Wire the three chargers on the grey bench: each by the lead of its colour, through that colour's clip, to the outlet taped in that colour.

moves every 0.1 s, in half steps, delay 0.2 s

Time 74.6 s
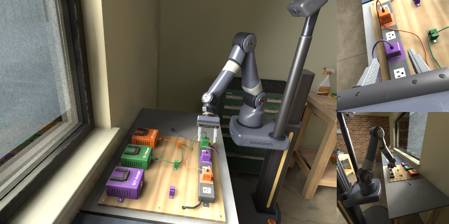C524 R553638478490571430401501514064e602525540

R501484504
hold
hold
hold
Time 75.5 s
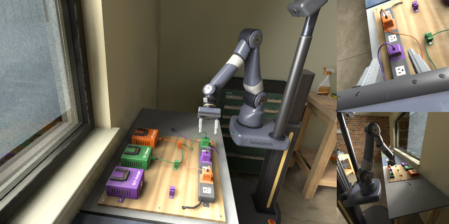C524 R553631479491570430401501514064e606523541

B490543500
B488551500
B486557500
B486560499
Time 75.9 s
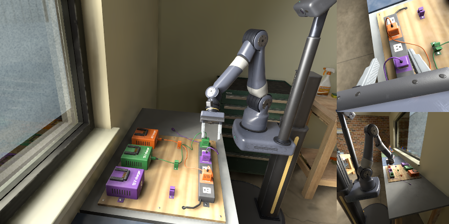C524 R555631461491571430401501514064e608523523

B486560499
B486557500
B488549500
B490540500
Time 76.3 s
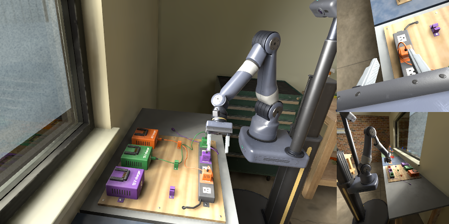C524 R558632434491571430401501514064e611523497

B493529500
B496516500
hold
hold
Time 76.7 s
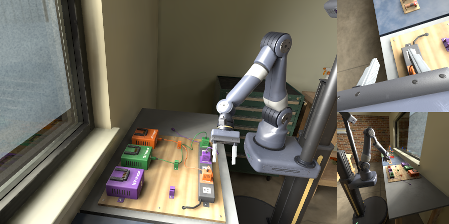C524 R560632421490571430401501515064e612523483

hold
hold
hold
hold
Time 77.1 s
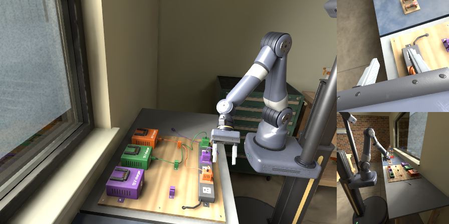C524 R560632421491571430401501515064e612523483

hold
R499492506503500503469
R497486514507500504500
R492478527513500507500
R484474544520500513500
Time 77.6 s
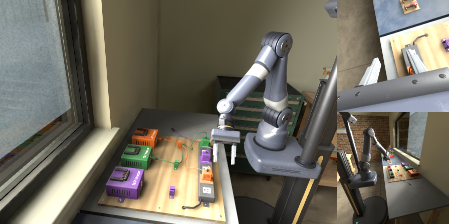C524 R559630422490573432401499514049e614522484

R477472567527498516500
R472474582531498517500
R467480595533498518500
R465488601535496518500
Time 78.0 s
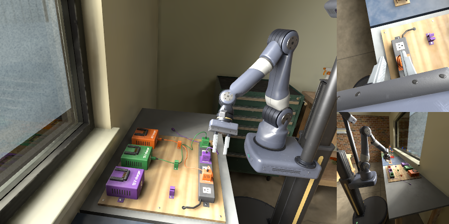C524 R554625435482582446402486512033e623519489

R464494609535494516500
R463498611536494514500
R461500612536494512500
R460504616534494512500
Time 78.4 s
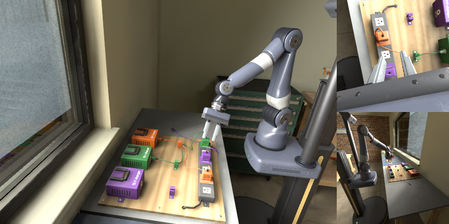C524 R546623457473591468404472502033e627518493

R462508619533492509500
R464510617533492507500
R462512615532492505500
R462514615530492503500
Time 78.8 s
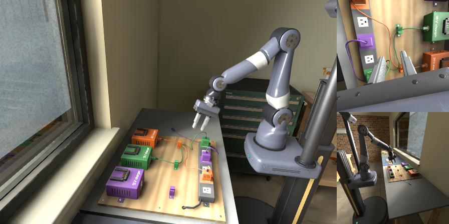C524 R538624482467594488407466489033e624519495

R465516613527492500500
R465518611525490499500
R465522611523490497500
R465524611522490495500
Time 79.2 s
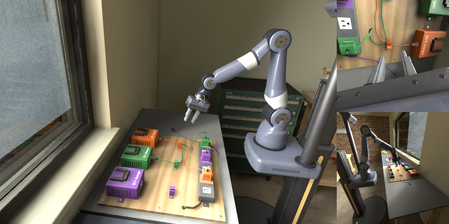C524 R530627506467594505408468476033e616521498

R468528608520490492500
R468532606519490490500
R469538604517490489500
R471544604515488487500
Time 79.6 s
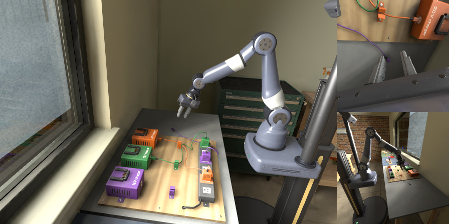C524 R522633529471594516409478465033e604526505

R473552596512488484500
R476562589510490484500
R483564570507490485500
R486560552507492487500
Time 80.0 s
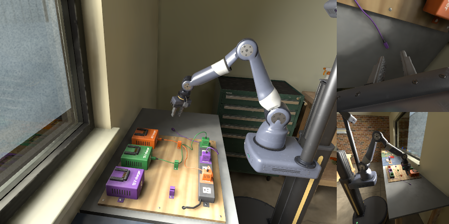C524 R515646552481595523411493455033e590536515

R493546531505494489500
R499530516
R501512506500498498500
hold
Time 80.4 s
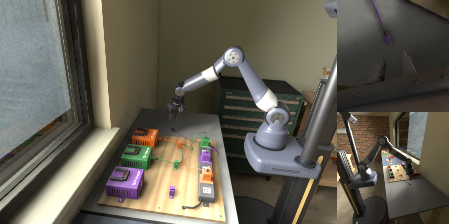C524 R513654558486596524412500452033e581544520

hold
R502500498
R502500498500500500497
R504506499
R505512497
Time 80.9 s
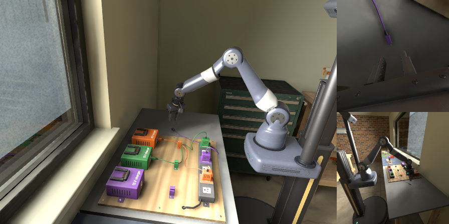C524 R513655558487596524413500451030e581544520

R508526493
R510538490502500500500
R510548490
R508550493
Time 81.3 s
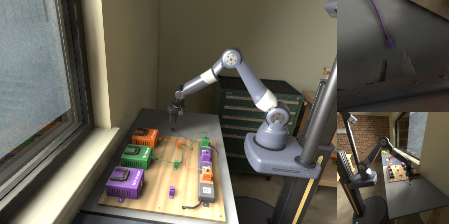C524 R514660557487596525413500451030e579546520

R505540497
R504530501
R502518502
R502510502
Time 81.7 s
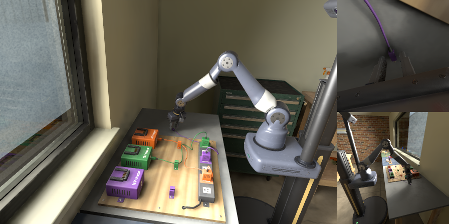C524 R515670556487596525413501452030e576550521

hold
hold
hold
R502498500500500500470
hold
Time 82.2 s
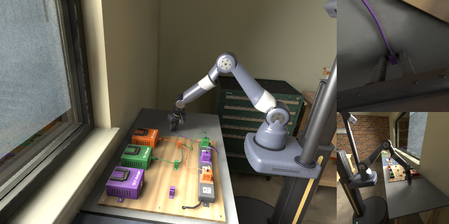C524 R515671557487596525413501451029e575551522

hold
hold
hold
hold
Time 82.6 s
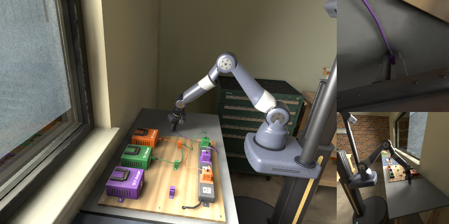C524 R515671557487596525413501451012e575551522

R500494500
R502488500
R509474498498498502500
R520458494496496501500
R534442487494494499500
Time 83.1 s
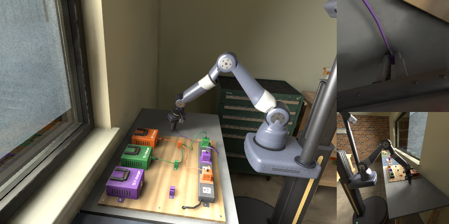C524 R516668556486596525413500451012e576549522

R549432482492492498500
R563424475490488500500
R572422469487486501500
R576420463485486501500
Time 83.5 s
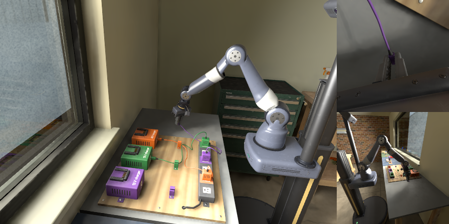C524 R525655553485597518416497446012e589537519

R573422459487486501500
R568422450489486502500
R565422445489486502500
R560426440491486502500
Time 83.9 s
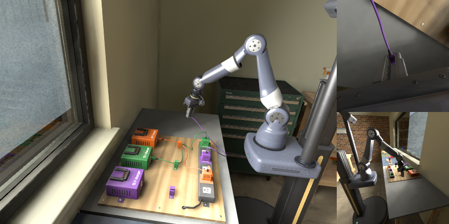C524 R541638543482598508423490438012e609525512

R556428432491486504500
R550430423493484505500
R543436417493484505500
R536440410494486507500
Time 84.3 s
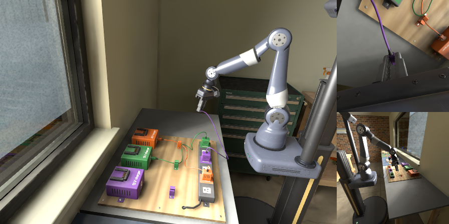C524 R553622529478598500430484430012e630518501

R527448404496486507500
R517454397496486507500
R507462395496486509500
R500468389498486510500
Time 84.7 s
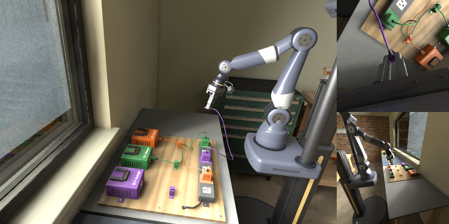C524 R559610506472596494440478423012e648518495

R492476390500488510500
R484484388499488512500
R476492386501488513500
R470500387501488513500
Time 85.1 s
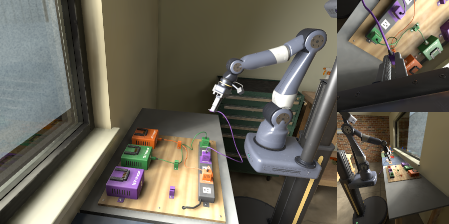C524 R558606485466594492448475418012e655518498

R463508389503488513500
R459514391505488513500
R455520396505488513500
R453528397507488516500
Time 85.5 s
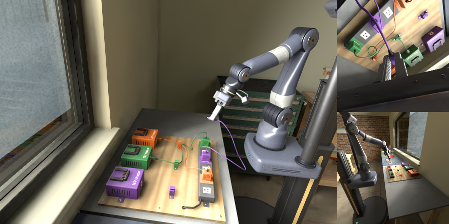C524 R551607462458591493458474413012e644517498

R450534403509488516500
R447540406511488517500
R444548410511490517500
R443554416511490517500
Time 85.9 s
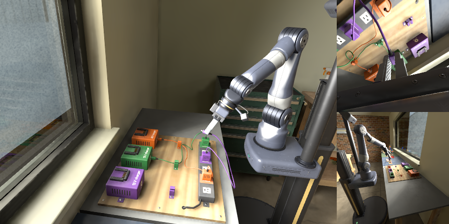C524 R541614442449586495469477408012e628519487

R440560421513490517500
R441568432515492518500
R442576440517492518500
R443582451518492518500
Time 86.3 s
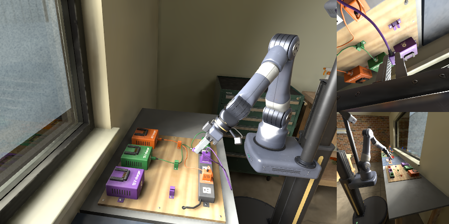C524 R528627425440580500477483404012e612526469

R446588466518494518500
R452588477517494516500
R460580487515494516500
R471562494512496513500
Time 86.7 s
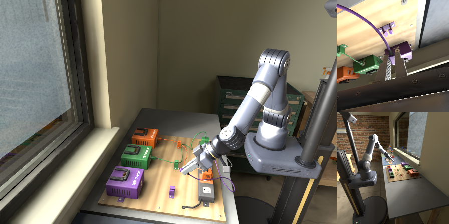C524 R517645417430571508483494402012e598541453

R484540499508498508500
R493522503505498503500
R498508502
hold
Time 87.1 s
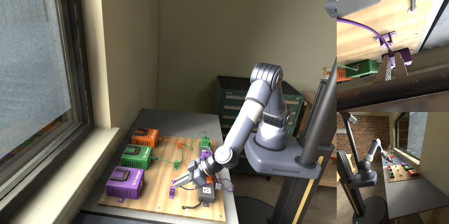C524 R512655416426566511486500401012e593549447

hold
hold
R499502504
R494506507
R488512510500502502500
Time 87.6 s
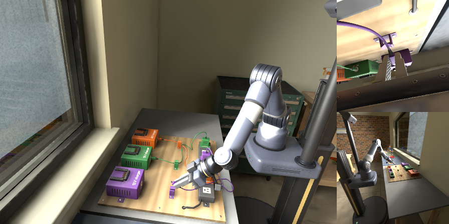C524 R512655416426566511486500401012e592550447

R481518512
R475518513
R473514512498500500500
R471508510
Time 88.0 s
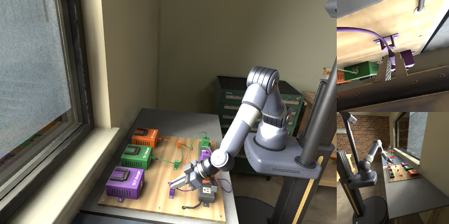C524 R508659418425565511485500401012e589553447

R472506508498500498500
R474508507498500491500
R478512507498500483500
R480518506497496475500
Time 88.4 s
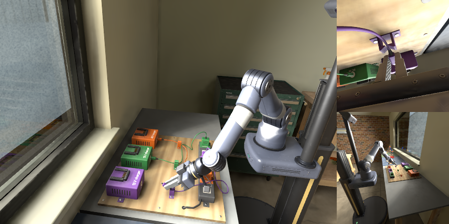C524 R502661420427568511485499401012e585556448

R480516506496494471500
R480512506497490469500
R480508506496488472500
R487504505496492481500
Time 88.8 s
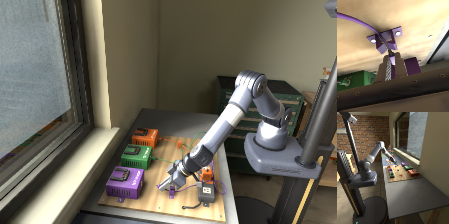C524 R497665421443582507489500401012e580558452

R493502503499494487500
hold
R502498502
R502498502
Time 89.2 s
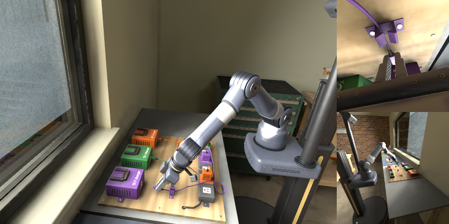C524 R495666421452587503494500400012e577559455

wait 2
R497496503498496498500
R489494504499494496500
R478488507499492494500
R472486508500490492500
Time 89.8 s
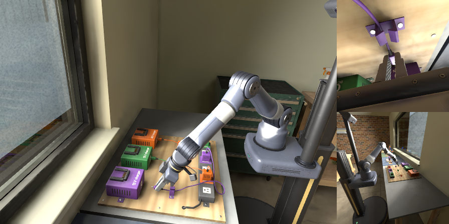C524 R493665421453588501496499400012e576560455

R470486508500494492500
R474488507500500492500
R481490504500504490500
R485492503500508490500
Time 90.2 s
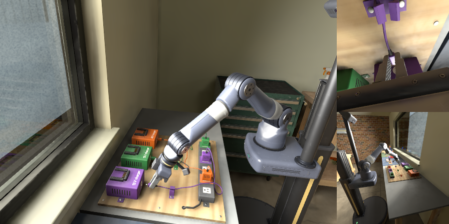C524 R486663423460592500499499400012e572563458

R485496501500512492500
R487496501500514492500
R484496500499514494500
R479496504498510498500
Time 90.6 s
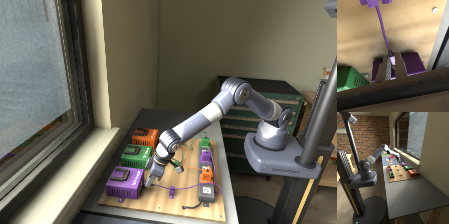C524 R483662422466594503492500400012e569568457

R474498507500508500500
R472498506
R476498507
R476500505498500508500
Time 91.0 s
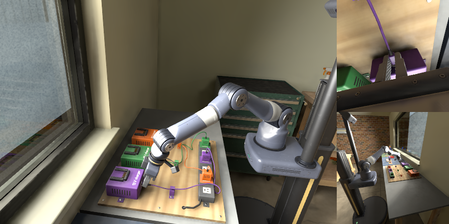C524 R481662422471596505486501401012e567574456

R485500505
R493500503
R500500502
R503500503
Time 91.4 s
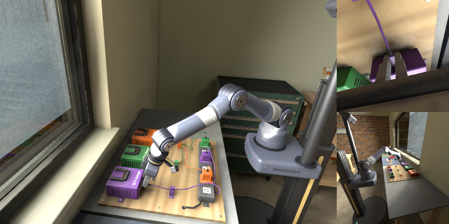C524 R481662422470595504485500401012e567573457

R505498503
hold
hold
R503498503502502500516
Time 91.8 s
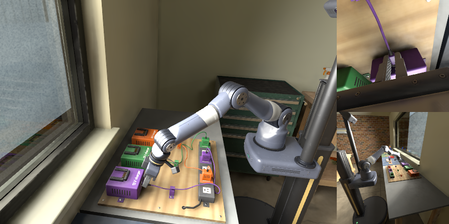C524 R481662422468595504485499401012e568571457

hold
R503498503500500500500
hold
hold
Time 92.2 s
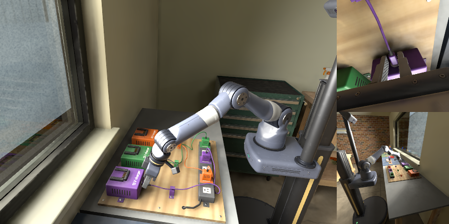C524 R482662422468595505485500401028e568571457

R504494501
R508486502
R512472501498500502500
R518458502494498501538
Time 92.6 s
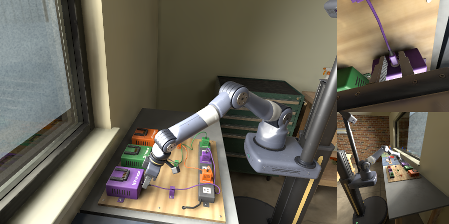C524 R482661422468595504485500401028e569570457

R529446506490498500500
R541432511486498499500
R554424516484498499500
R563422522484496499500
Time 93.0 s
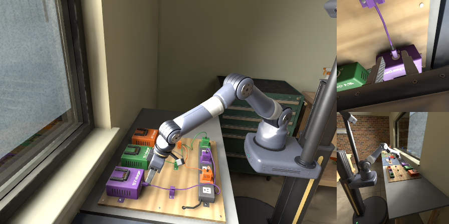C524 R488650423468595497486492401047e574558461

R574426529486496499500
R582432535490498498500
R589440540497500495500
R593446541501500494500
